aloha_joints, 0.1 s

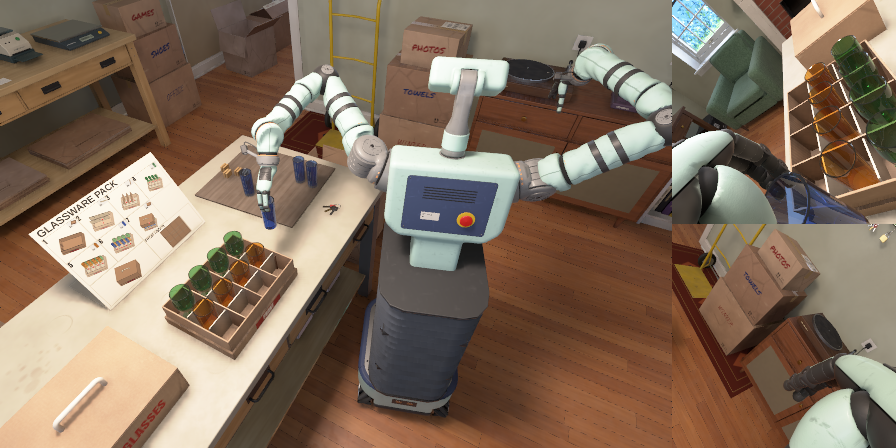R joints 39 133 -6 115 139 -71 49, 429 -348 1154, 0 0 -100, 100 0 0, 81, tips 13 -10 103, 18 89 104, 3 90 105. L joints 118 54 90 132 -117 -55 52, -33 514 1007, 1 1 -100, 99 14 1, 36, tips 13 -14 104, 18 -63 105, 4 -62 105. Torso joints 183. Base. Camera -826 162 1768, 69 12 -71, 17 -99 -1
[2.063, 0.944, 1.572, 2.302, -2.045, -0.956, 0.915, 0.45, 0.013, -0.014, 0.104, 0.018, -0.063, 0.105, 0.004, -0.062, 0.105, 0.677, 2.327, -0.110, 2.005, 2.433, -1.231, 0.849, 1.00, 0.013, -0.010, 0.103, 0.018, 0.089, 0.104, 0.003, 0.090, 0.105, 0.183, 0.000, 0.000, 0.000]

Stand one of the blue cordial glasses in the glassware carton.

[2.076, 1.112, 1.468, 2.271, -2.061, -0.960, 0.890, 0.27, 0.015, -0.033, 0.100, 0.018, -0.049, 0.102, 0.004, -0.055, 0.103, 0.685, 2.330, -0.111, 2.002, 2.440, -1.237, 0.847, 1.00, 0.013, -0.010, 0.103, 0.018, 0.089, 0.104, 0.003, 0.090, 0.105, 0.181, 0.000, 0.000, 0.000]
